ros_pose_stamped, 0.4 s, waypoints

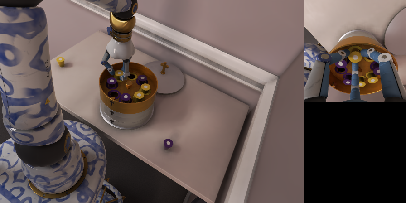R 411 47 139, -1 2 -100, 51 -86 -2, 29, tips 0 -23 146, 20 12 146, -19 11 146. Base. Camera -44 -277 664, 60 23 -77, 51 -85 14
pose: {position: {x: 0.4108, y: 0.0465, z: 0.1392}, orientation: {x: -0.965, y: -0.263, z: 0.004, w: 0.011}}
gripper: {position: 0.0294}
thumb: {thumb_x: 0.0000, thumb_y: -0.0230, thumb_z: 0.1462}
index: {index_x: 0.0198, index_y: 0.0118, index_z: 0.1461}
middle: {middle_x: -0.0190, middle_y: 0.0109, middle_z: 0.1461}
base: {forward: 0.0000, left: 0.0000, turn_left: 0.000}

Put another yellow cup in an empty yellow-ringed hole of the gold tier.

pose: {position: {x: 0.4109, y: 0.0455, z: 0.1358}, orientation: {x: -0.965, y: -0.263, z: 0.006, w: 0.015}}
gripper: {position: 0.0343}
thumb: {thumb_x: 0.0000, thumb_y: -0.0250, thumb_z: 0.1464}
index: {index_x: 0.0224, index_y: 0.0131, index_z: 0.1465}
middle: {middle_x: -0.0200, middle_y: 0.0114, middle_z: 0.1461}
